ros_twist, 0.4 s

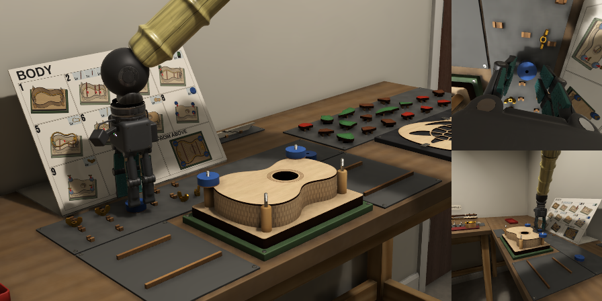R 820 20 922, 0 1 -100, 91 -42 0, 48. Base. Camera -67 938 1437, 56 -76 -33, -82 -58 -4

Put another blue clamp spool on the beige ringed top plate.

twist: {linear: {x: 0.000, y: -0.001, z: -0.023}, angular: {x: 0.00, y: 0.00, z: 0.00}}
gripper: {position: 0.048}
cmd_vel: {linear: {x: 0.000, y: 0.000}, angular: {z: 0.000}}
